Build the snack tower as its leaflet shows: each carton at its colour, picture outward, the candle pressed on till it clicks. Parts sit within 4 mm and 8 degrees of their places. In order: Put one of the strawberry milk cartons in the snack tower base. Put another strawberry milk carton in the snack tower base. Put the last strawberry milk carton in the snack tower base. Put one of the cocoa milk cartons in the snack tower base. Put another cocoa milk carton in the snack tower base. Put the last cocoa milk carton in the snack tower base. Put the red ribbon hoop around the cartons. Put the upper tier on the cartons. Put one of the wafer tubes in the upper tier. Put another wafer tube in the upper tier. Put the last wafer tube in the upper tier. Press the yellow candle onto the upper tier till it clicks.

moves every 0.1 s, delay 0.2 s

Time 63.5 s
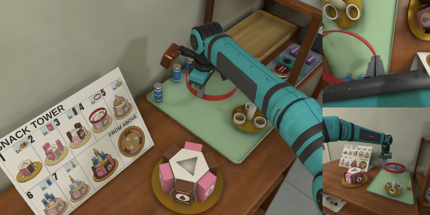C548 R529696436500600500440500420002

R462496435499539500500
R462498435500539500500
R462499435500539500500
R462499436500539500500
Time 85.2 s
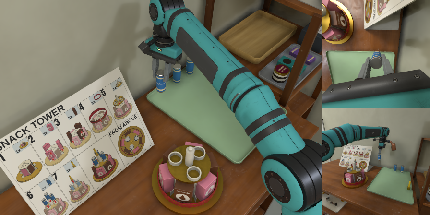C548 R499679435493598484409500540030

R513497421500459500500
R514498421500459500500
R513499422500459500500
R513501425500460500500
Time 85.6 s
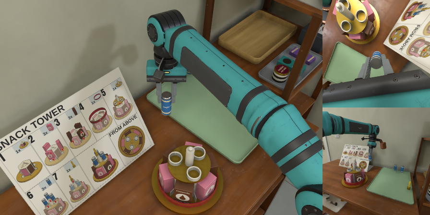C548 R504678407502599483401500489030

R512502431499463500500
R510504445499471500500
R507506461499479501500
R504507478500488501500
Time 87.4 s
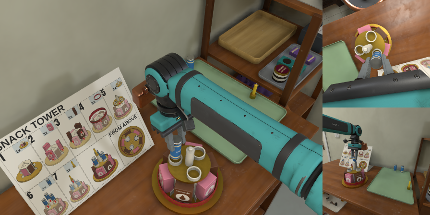C548 R509682376511599487423500436030

R501502499
R501505499
R501506500
R501506500
R501505500
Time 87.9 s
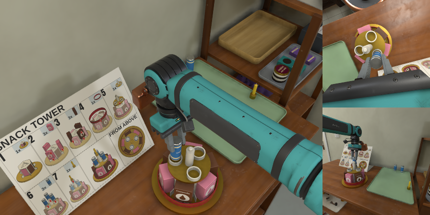C548 R509684376512598487423501436030

R500505499
R500505499
R500505499
R501505499
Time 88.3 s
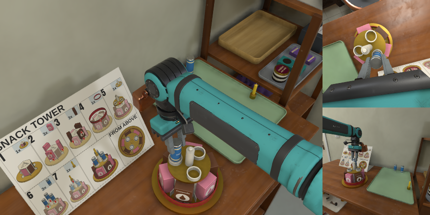C548 R509686376512598487423501436030

R501503499
hold
hold
hold
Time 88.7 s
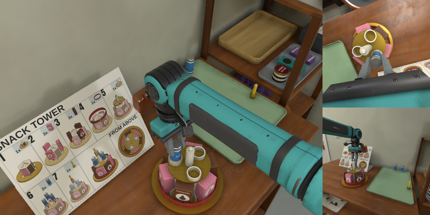C548 R509687376512598487423501436030

R501499499500500500511
hold
hold
hold
hold
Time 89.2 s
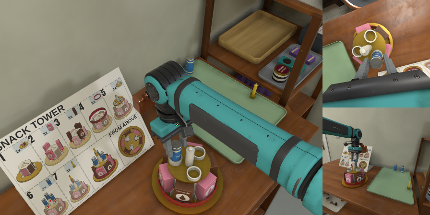C548 R509687376512598487423501436041

hold
R500487500
R500474500
R501458501
R502450506500496500507
R506455527499484499500
R510467551499471498500
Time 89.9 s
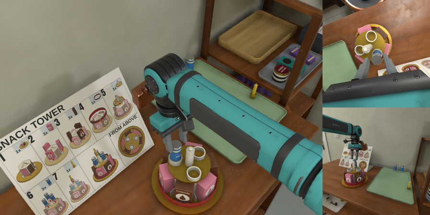C548 R509678377512598487423501436041

R514482571498461497500
R515491577498457497500
R516496579498455497500
R515498579499455497500
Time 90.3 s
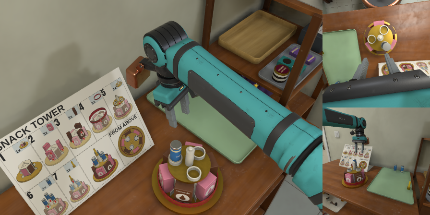C548 R512666395518598491451501413048

R515499580500455497500
R515500581501455497500
R514500581501455496500
R513500581501455496500
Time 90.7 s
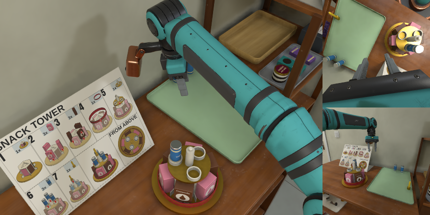C548 R517666424523597501504500400048

R513500581502455497500
R513500581502455497500
R513499581503455497500
R511501580504455498500
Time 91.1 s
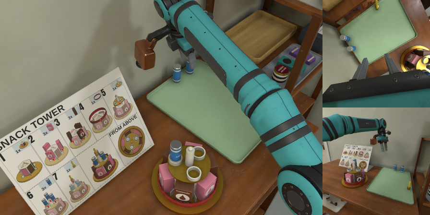C548 R523666456521596517562500422048

R510507579504455498500
R510516576504457499500
R508532567504462499500
R507548556503469499500
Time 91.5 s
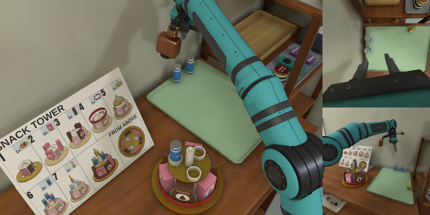C548 R526667481512595528592500461048

R505558537503478499500
R502562522502487500500
R501553508501494500500
R500540502
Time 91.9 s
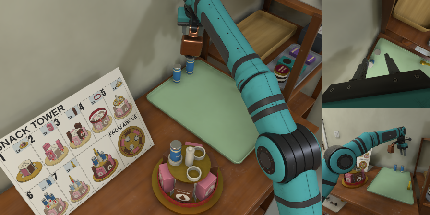C548 R528685500502594533600500496048

R500525499
R500514499
hold
hold
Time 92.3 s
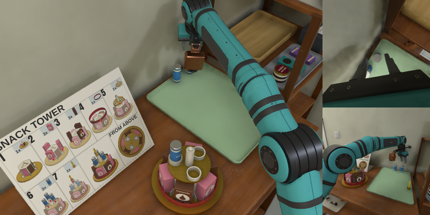C548 R529699502501594534600500499048

hold
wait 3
R499498498
hold
hold
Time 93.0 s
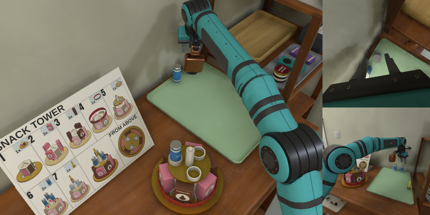C548 R528700502500594534600500499048

hold
R500510498
R499522498
R499531498
R500530498
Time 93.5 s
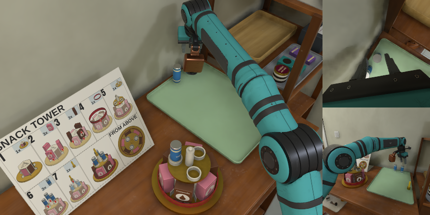C548 R528702502500594534600500499048

R500522498
R500513498
R500505499
hold
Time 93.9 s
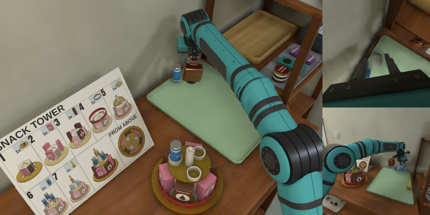C548 R528712502501594534600500499048

hold
R500498498500500500479
hold
hold
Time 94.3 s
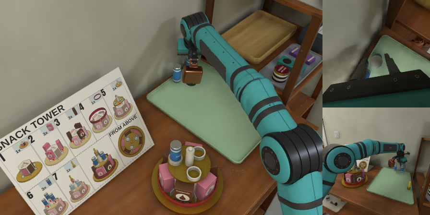C548 R528713502500594534600500499042

hold
hold
R500498499501500500495
hold
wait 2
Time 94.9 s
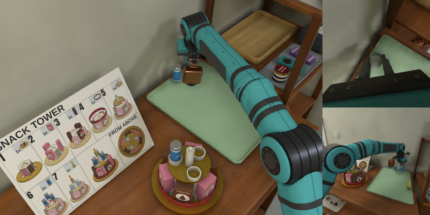C548 R528713502500594534600500499029

R500488499
R500475498
R500456495
R500443490
R499436479
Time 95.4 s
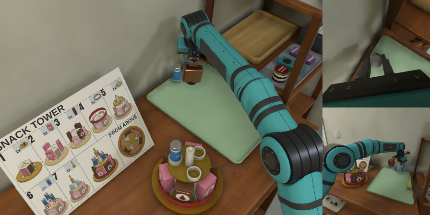C548 R528706501501594534600500499029

R499436467
R499446451500500500500
R499458440
R498474431
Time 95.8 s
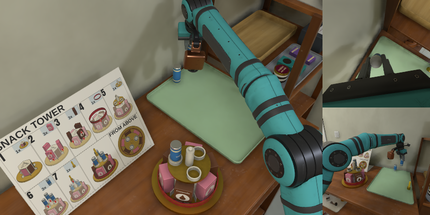C548 R528685491500594535600500499029

R498484426
R498493424
R499496423
R498498423
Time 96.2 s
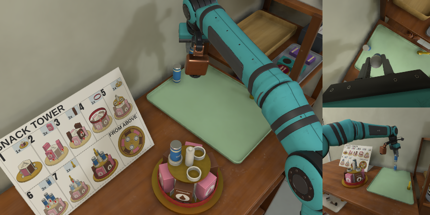C548 R528678469501594535600500499029

R498498424
R498498423
R499498424
R498499423
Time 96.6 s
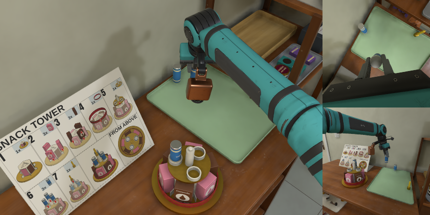C548 R527678442500594535600500499029

R498499424
R498499424
R499499425
R499501428
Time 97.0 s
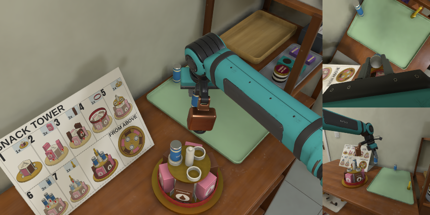C548 R526678411500594535600500499029

R499503435
R499505449
R500506464
R500506480
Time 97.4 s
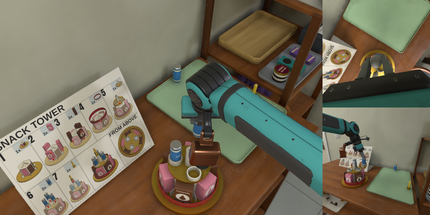C548 R526679388500594535600500499029

R500505490
R500503496
hold
hold
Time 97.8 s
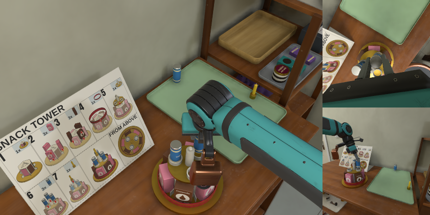C548 R525681382500594534600500499029

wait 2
R501499500
R502499500
hold
R501499500
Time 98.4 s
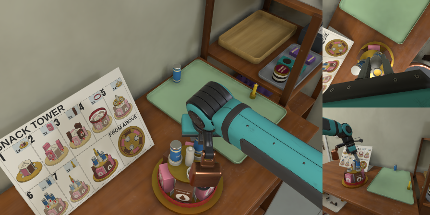C548 R526681383500594534600500499029

hold
hold
R501500499
R501501499
R501503499
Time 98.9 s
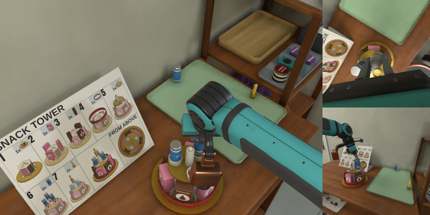C548 R526682383500594534600500499029

R501505500
R501506500
R501506499
R500505499
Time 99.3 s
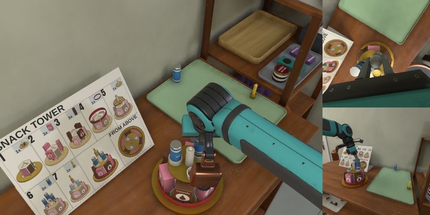C548 R526683383500594534600500499029

R500505499
R500505499
R501506499
R501504499
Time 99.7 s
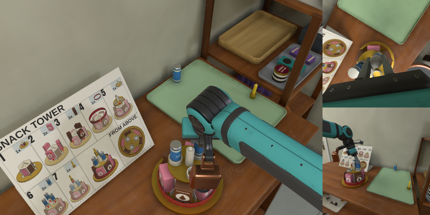C548 R526686383500594534600500499029

hold
hold
hold
R500499499500500500511
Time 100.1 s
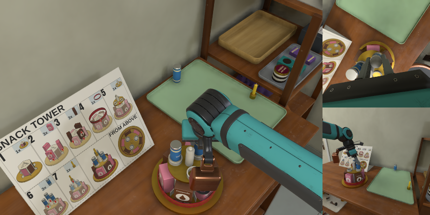C548 R526687383500594534600500499029

hold
hold
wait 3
R501488499
R501476501
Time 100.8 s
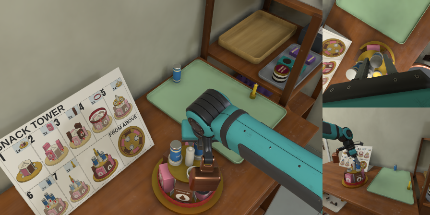C548 R526687383500594534600500499040

R500462512500499500500
R498459526500499500507
R495467548500498500500
R493479564500497500500
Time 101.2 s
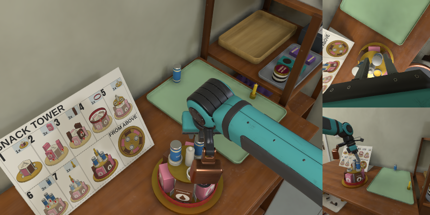C548 R525675388500594534600500500047

R492490575500496500500
R492496578501496500500
R492498578501497500500
R493498578501497500500
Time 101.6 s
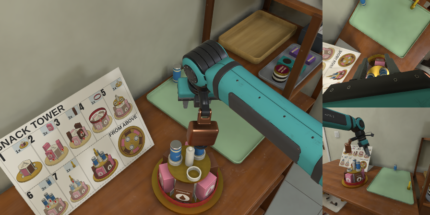C548 R522671415498594533600500505047

R492499578501496500500
R492499578501496500500
R492499578501496500500
R492500578501497500500
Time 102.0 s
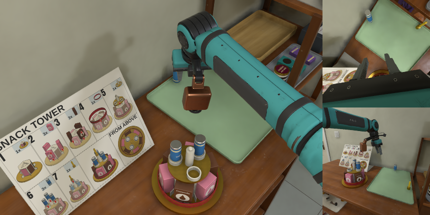C548 R519671443497594533600500509047

R492503578501497501500
R492508576502497501500
R492521571502496500500
R493534564
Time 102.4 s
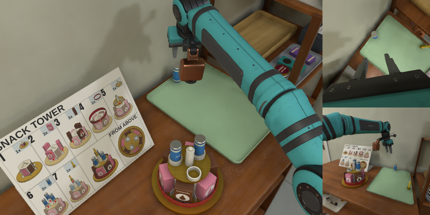C548 R516673471495594533599500513047

R494549548501498500500
R496556533
R498550516501499500500
R499538506
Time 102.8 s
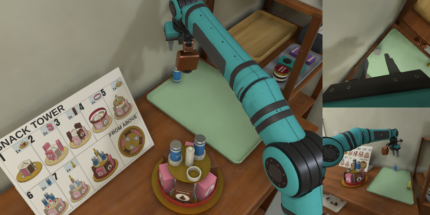C548 R514688487495594533599500516047

R499523500
R500512499
R500505499
hold
